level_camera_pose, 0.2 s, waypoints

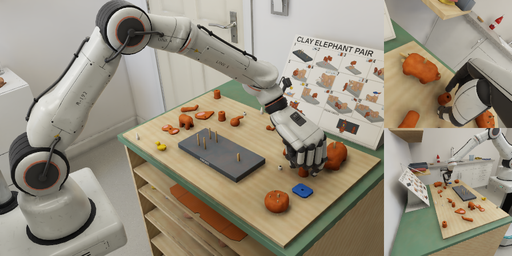R 251 688 860, 0 100 0, 71 0 -70, 24, tips 21 35 177, 22 99 178, 9 62 105, -14 57 94, -30 55 84. Base. Camera 730, -6 52 85, 99 11 0
R563672465500600500571500430024t500500500i500500500m500500500r500500500l500500500 B500500500

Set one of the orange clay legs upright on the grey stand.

R563672465500600500571500430018t501506500i500495500
